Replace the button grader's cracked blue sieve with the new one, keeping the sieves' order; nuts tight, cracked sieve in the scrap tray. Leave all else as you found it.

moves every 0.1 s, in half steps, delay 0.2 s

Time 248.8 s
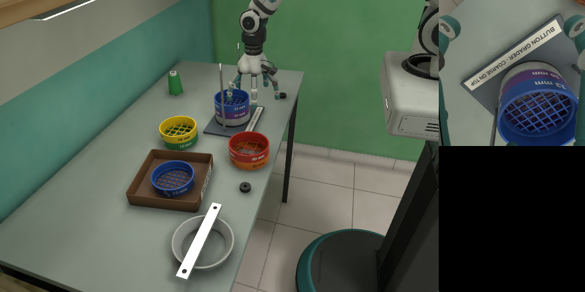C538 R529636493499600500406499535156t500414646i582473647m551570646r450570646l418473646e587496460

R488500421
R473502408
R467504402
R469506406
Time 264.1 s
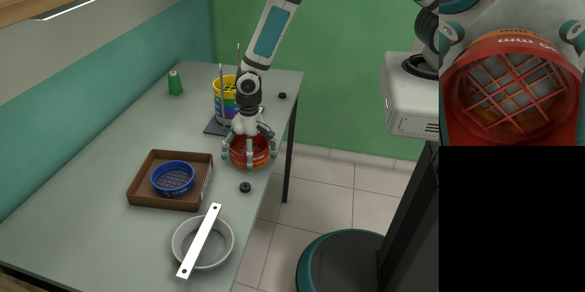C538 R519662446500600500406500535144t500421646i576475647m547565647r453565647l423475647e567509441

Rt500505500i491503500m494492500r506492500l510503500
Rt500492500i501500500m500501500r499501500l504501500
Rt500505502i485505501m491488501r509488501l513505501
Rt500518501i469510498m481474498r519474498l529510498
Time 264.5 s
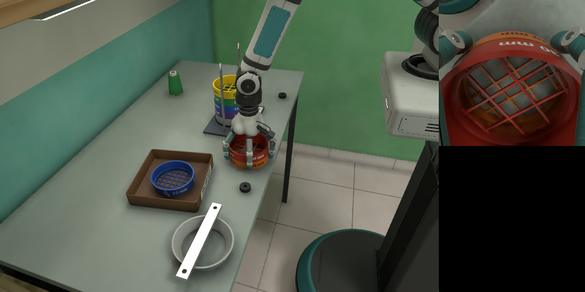C538 R519662446500600500406500535126t500427647i568478646m542557647r459557647l433478647e567509441

Rt500530499i455514493m473463493r527463493l542515493
Ri456515492r526465492l542515493
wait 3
R501482501
R502464504
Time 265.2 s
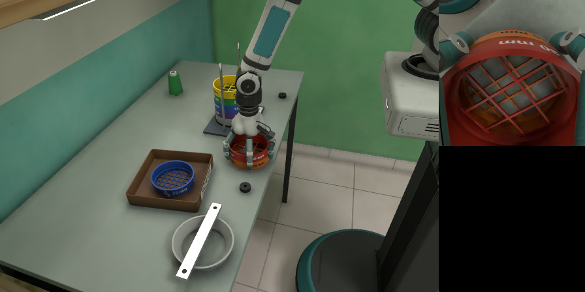C538 R519662446500600500406500535121t500429647i566478647m540555647r460554647l435478647e567509441

R506444514
R510430528
R513418545
R517414556
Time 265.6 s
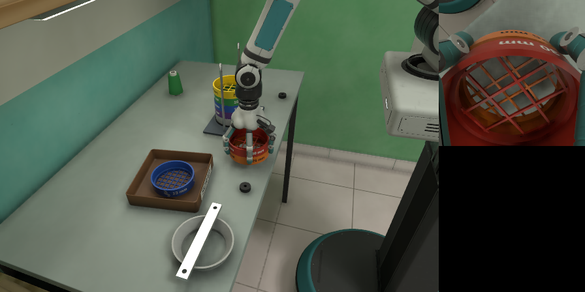C538 R520655447500600500406500534121t500429647i566478647m540555647r460554647l435478647e571504441

R515412560
R517412559
R515416560
R517422564
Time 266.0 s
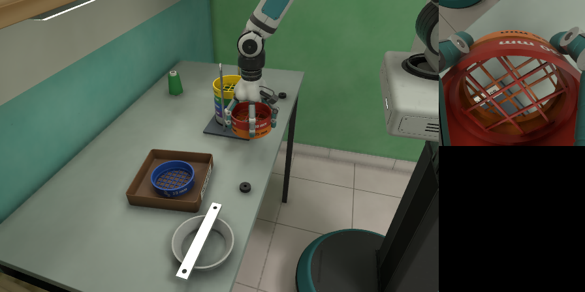C538 R522637458500600500406500535121t500429647i566478647m540555647r460554647l435478647e584494444

R519440571
R522460580
R524482590
R521494593
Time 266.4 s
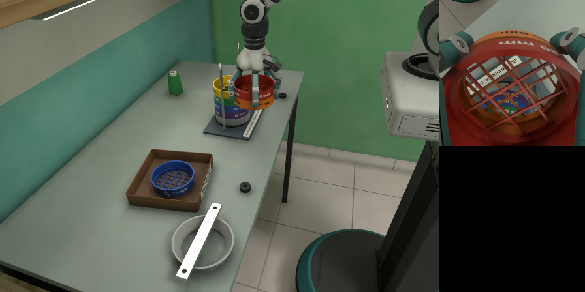C538 R526620474500600500406500534121t500429647i566478647m540555647r460554647l435478647e597487449

R508498583
R490498567
R464498548
R441500538i456514493r527466493l541516493
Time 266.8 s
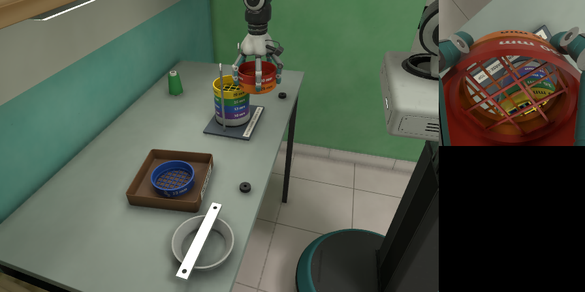C538 R529618491500600500406500535121t500429647i566478647m540555647r460554647l435478647e596488454

R425502532
R423504527
R440502521
R462500514
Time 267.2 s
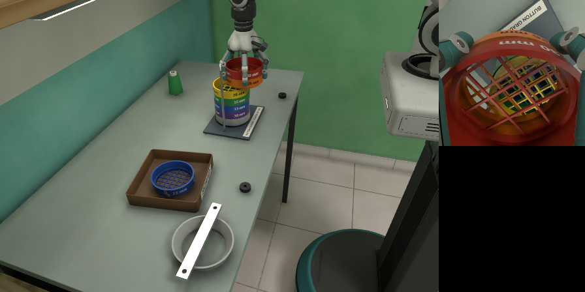C538 R517619500500600500406500534121t500429647i566478647m540555647r460554647l435478647e588495460

R483498506
hold
hold
hold
